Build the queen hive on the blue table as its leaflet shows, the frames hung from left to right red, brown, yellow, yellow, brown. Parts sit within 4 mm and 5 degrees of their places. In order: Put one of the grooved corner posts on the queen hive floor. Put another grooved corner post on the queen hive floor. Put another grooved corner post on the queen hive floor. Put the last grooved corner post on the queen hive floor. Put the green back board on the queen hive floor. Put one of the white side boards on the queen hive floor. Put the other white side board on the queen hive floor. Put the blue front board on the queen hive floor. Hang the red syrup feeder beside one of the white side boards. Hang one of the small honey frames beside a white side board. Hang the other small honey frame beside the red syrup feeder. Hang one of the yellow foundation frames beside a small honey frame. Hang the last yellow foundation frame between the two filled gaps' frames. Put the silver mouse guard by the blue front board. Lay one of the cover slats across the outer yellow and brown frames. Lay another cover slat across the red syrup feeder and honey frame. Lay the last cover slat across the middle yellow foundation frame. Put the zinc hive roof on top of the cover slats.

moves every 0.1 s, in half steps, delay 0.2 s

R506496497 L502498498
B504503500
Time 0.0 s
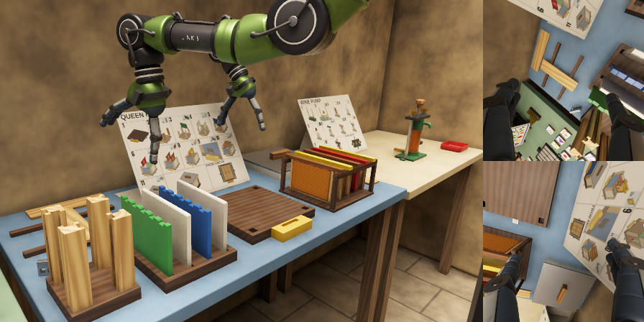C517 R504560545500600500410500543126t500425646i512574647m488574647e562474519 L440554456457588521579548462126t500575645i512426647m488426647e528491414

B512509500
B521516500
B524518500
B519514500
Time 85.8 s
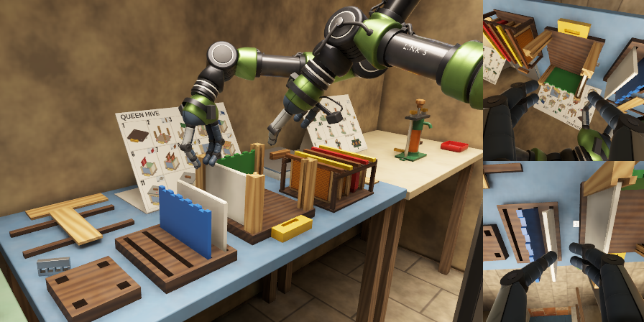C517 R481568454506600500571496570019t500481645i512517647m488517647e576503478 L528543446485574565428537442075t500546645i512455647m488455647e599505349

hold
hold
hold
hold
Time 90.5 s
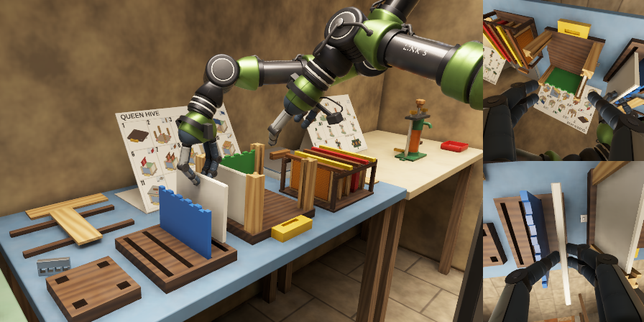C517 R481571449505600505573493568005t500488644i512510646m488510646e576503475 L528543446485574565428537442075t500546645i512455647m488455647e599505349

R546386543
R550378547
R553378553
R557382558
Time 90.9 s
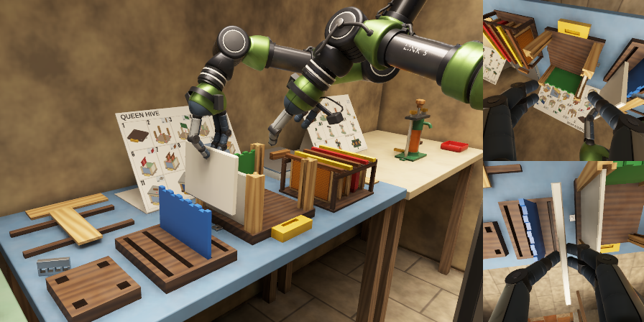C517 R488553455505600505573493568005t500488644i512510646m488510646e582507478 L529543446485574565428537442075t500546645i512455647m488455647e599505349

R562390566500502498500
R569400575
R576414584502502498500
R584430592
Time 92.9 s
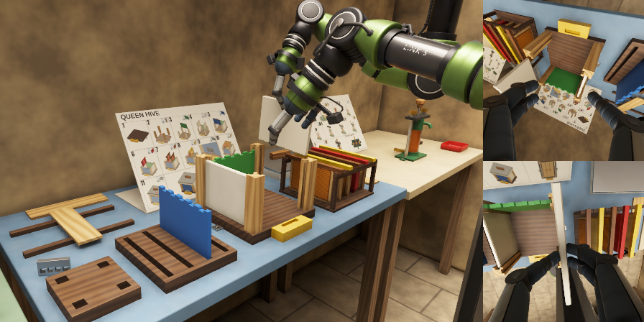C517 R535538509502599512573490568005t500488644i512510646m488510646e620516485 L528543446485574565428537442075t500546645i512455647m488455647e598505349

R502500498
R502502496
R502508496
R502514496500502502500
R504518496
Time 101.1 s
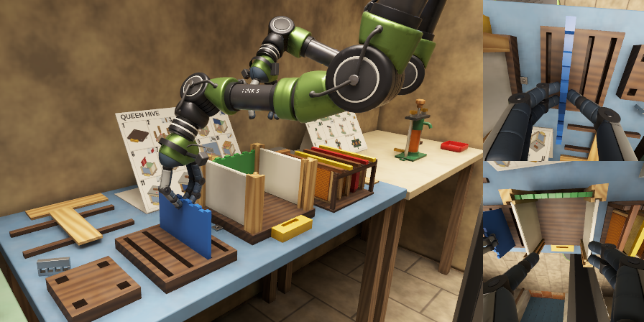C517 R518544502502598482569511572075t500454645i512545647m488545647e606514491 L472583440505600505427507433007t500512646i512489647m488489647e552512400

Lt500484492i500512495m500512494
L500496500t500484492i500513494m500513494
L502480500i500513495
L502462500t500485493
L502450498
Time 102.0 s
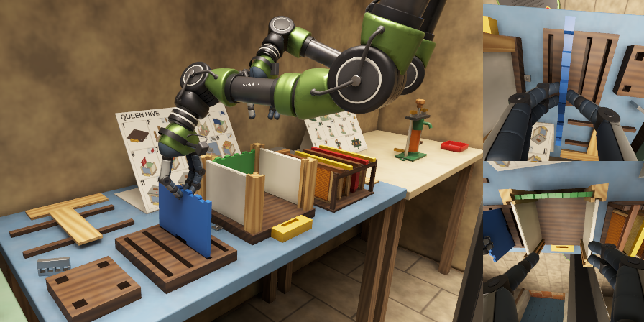C517 R518544502502598482569511572075t500454645i512545647m488545647e606514491 L472576440505600505426507433005t500511645i512489647m488489647e553512399

L500496500
hold
hold
hold
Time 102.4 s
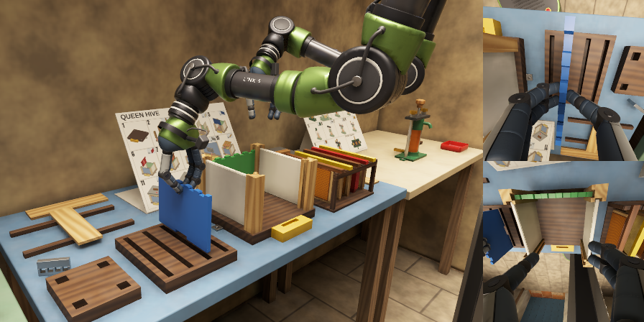C517 R518544502503598482569511572075t500454645i512545647m488545647e606514491 L472575440505600505427507433005t500511645i512489647m488489647e553512399

hold
L500498498
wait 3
L508482503500506500500
L515464507500516500500
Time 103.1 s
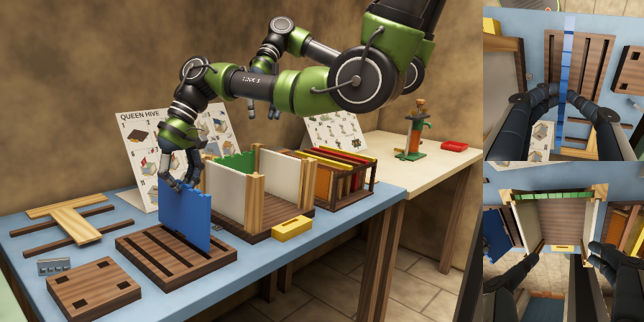C517 R518544502502598482569511572075t500454645i512545647m488545647e606514491 L472575440505600505427507433005t500511645i512489647m488489647e553512399

L529440515500528500500
L536424520498536502500
L546412522498542502500
L550406525498546502500
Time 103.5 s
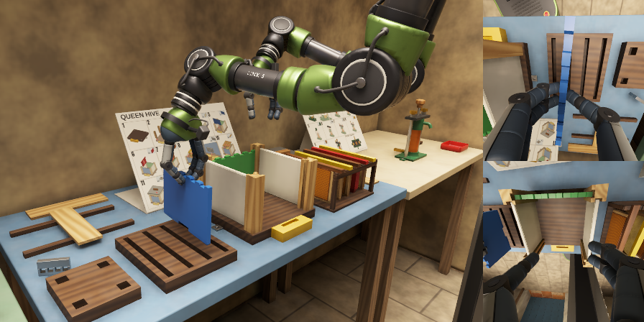C517 R518544502503598482569511572075t500454645i512545647m488545647e606514491 L475567442506600504418507442005t500511645i512489647m488489647e556513398

L554404527498548500500
L555406529498548500500
L559410532498548500500
L561418532498546500500
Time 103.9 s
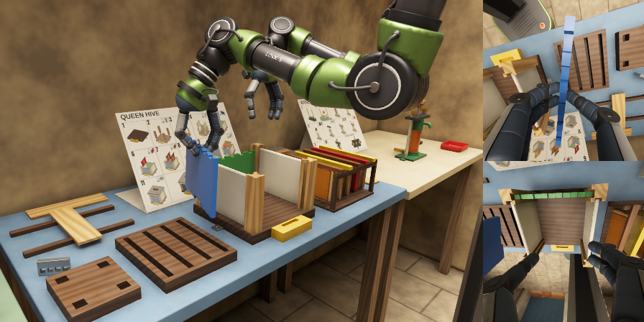C517 R518544502503598482569511572075t500454645i512545647m488545647e606514491 L483551446505600501406505466005t500511645i512489647m488489647e561514396

L565428532498546500500
L569442537498548500500
L573458539498548498500
L574470541496548498500
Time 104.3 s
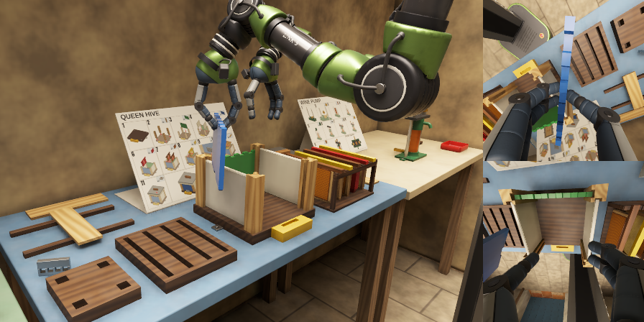C517 R518544502503598482569511572075t500454645i512545647m488545647e606514491 L494539452505600498400505493005t500511645i512489647m488489647e564514396

L576480543496546498500
L578486544496548498500
L578492546496548498500
L578494546498548498500i500514494
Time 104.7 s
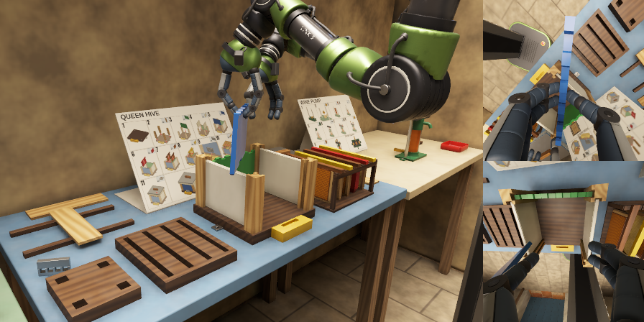C517 R518544502503598482569511572075t500454645i512545647m488545647e606514491 L506535459505600494402506520005t500511645i512489647m488489647e567515395

L578496546498546498500
L578496544498546498500
L576498541496546500500
L573500539496546500500
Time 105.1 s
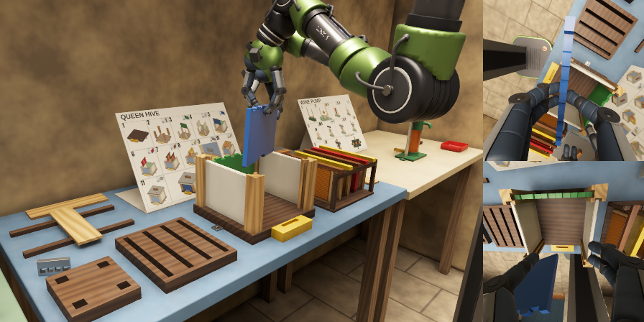C517 R518544502503598482569511572075t500454645i512545647m488545647e606514491 L519535467504600491412507546005t500511645i512489647m488489647e569515395

L563502534498544500500
L553506529498540498500
L538518520498528498500
L523526510498518500500
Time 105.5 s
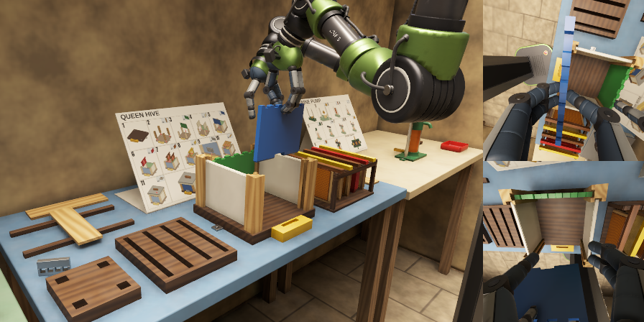C517 R518544502502598482569511572075t500454645i512545647m488545647e606514491 L530535473501599489426508567005t500511645i512489647m488489647e570515395

L512524503500508500500
hold
hold
hold
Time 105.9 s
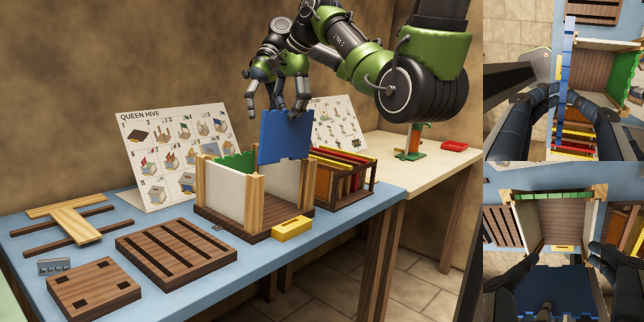C517 R518544502502598482569511572075t500454645i512545647m488545647e606514491 L533539475500599488432509573005t500511645i512489647m488489647e571515394

hold
L502502500
L502504500
L502510498
L502514498500502500500
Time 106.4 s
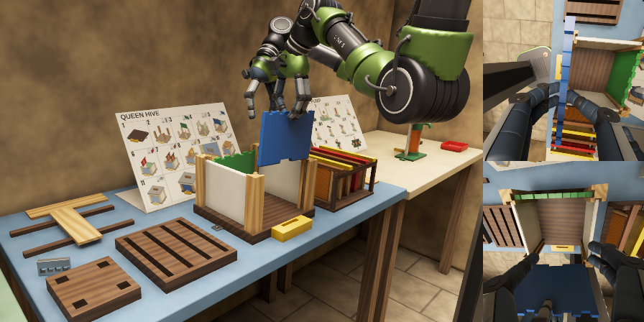C517 R518544502502598482569511572075t500454645i512545647m488545647e606514491 L533540475500599488432509572005t500511645i512489647m488489647e571515393

L504516500
L506518503
L506522503
L504526500
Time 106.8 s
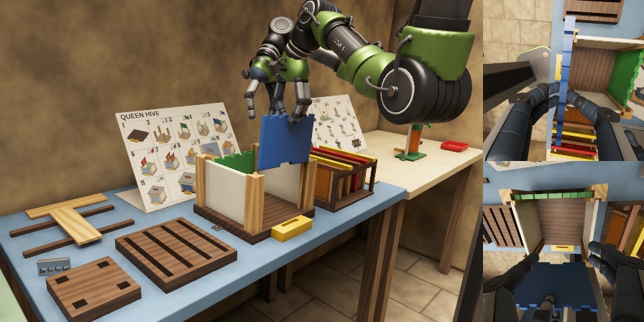C517 R518544502502598482569511572075t500454645i512545647m488545647e606514491 L533542475500599488432509573005t500511645i512489647m488489647e572515393

L504522500
L502512498
hold
hold
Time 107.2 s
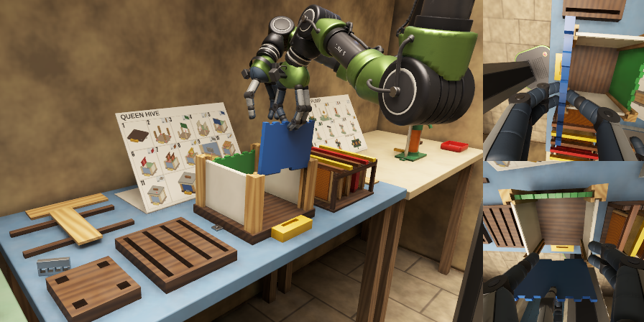C517 R518544502502598482569511572075t500454645i512545647m488545647e606514491 L533546475500599488432509573005t500511645i512489647m488489647e572515391

hold
L495518493504500496500
L489542487509500491500
L489574485509500491500
L493598489507500493500
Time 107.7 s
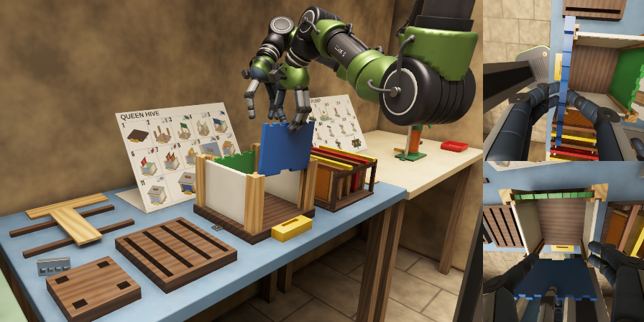C517 R518544502502598482569511572075t500454645i512545647m488545647e606514491 L533548475501599489432509573005t500511645i512489647m488489646e572515390

L497612494
L500614496
L502596498
L502574498
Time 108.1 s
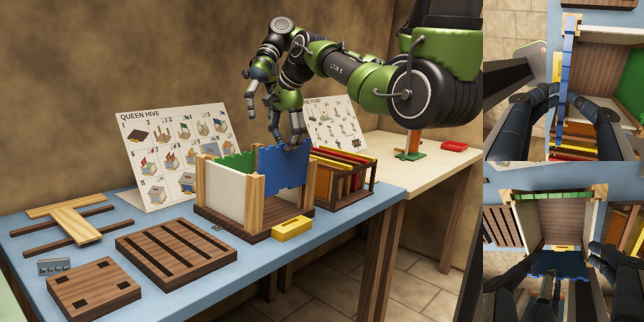C517 R518544502502598482569511572075t500454645i512545647m488545647e606514491 L531564474506600492433510573005t500511645i512489647m488489647e574516386

L502552498
L502538498
L502522498t500486494
L500510498
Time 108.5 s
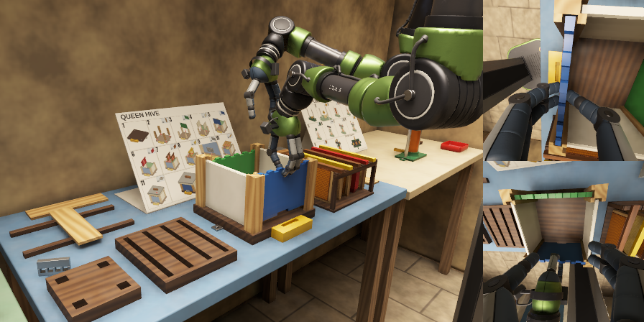C517 R518544502502598482569511572075t500454645i512545647m488545647e606514491 L531577474506600492433510573005t500511645i512489647m488489647e574516385

hold
hold
Lt500489495i500511495m500510496
Lt500496499i500504499m500504499
Lt500501500i500499500m500499500
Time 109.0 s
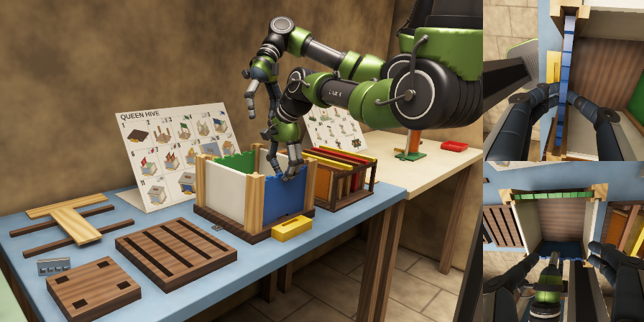C517 R518544502502598482569511572075t500454645i512545647m488545647e606514491 L531578474506600493433509573006t500511645i512489647m488489647e574516385

Lt500502500i500498500m500498500
Lt500503500i500497500m500497500
L502500498t500504500i500496500m500496500
Lt500505500i500495500m500495500
Li500497500
Li500498500m500498500
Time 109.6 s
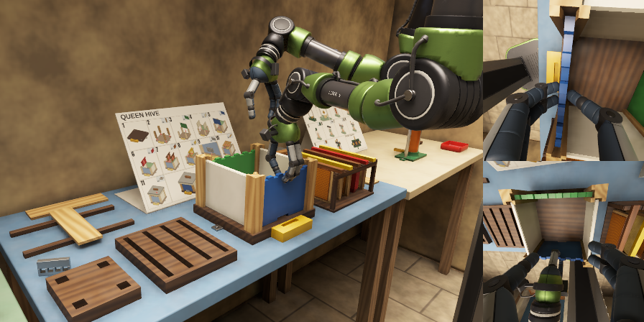C517 R518544502502598482569511572075t500454645i512545647m488545647e606514491 L531579473506600492433509573013t500515645i512485647m488485647e574516385

hold
L502496498
L502486498
L502470498
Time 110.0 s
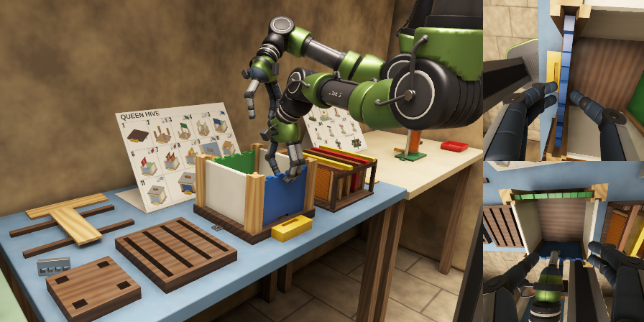C517 R518544502502598482569511572075t500454645i512545647m488545647e606514491 L531579473506600492433509573019t500518645i512483647m488483647e574516385

L500452498
L500442498
L500444498
L502454498
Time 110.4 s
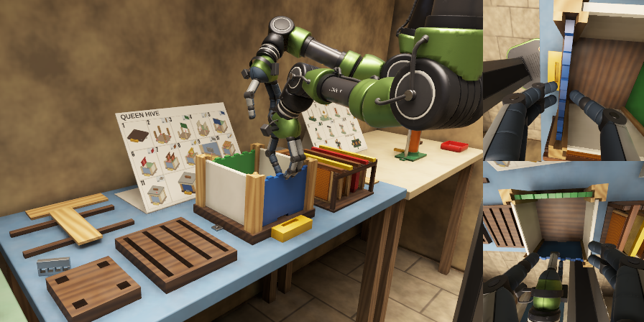C517 R518544502502598482569511572075t500454645i512545647m488545647e606514491 L531573473506600492433509573019t500518645i512483647m488483647e574516385

L502470500
hold
hold
hold
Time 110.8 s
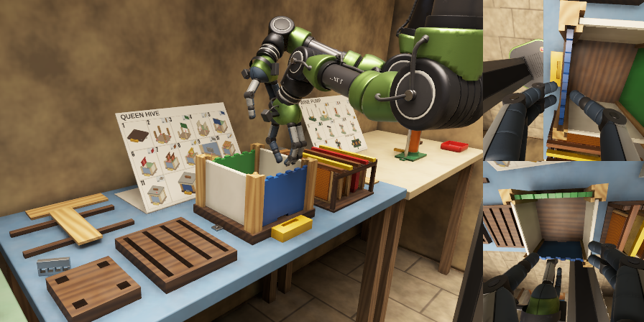C517 R518544502502598482569511572075t500454645i512545647m488545647e606514491 L531566473506600493433509573019t500518645i512483647m488483647e574516385

hold
B498498502
B492490507
B482479515
B473468523
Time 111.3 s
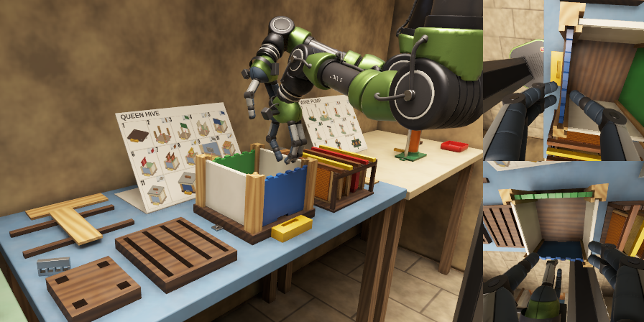C517 R518544502503598482569511572075t500454645i512545647m488545647e607514492 L532566473506600492433509573019t500518645i512483647m488483647e576516386

B467460529
B463455532
B461452533
B462453533
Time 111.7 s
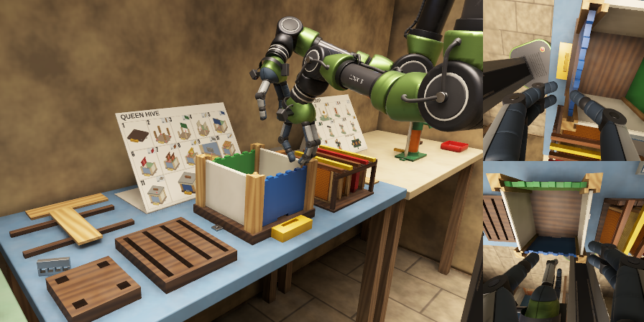C517 R530544502504598482563511577075t500454645i512545647m488545647e621514500 L545566475506600493427509568019t500518645i512483647m488483647e598516392

B466457531
B471465527
B478474520
B486484512
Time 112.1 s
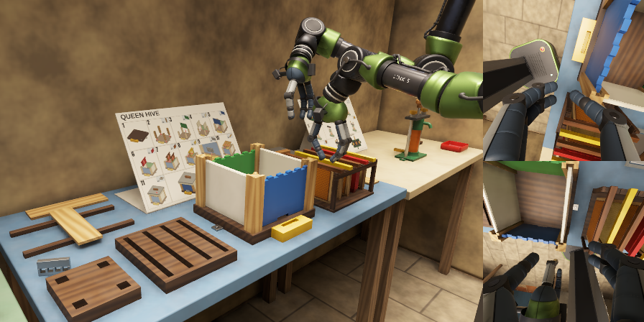C517 R546544506505598482556512582075t500454645i512545647m488545647e634514510 L564566480507600493421509561019t500518645i512483647m488483647e622516401

hold
hold
hold
hold
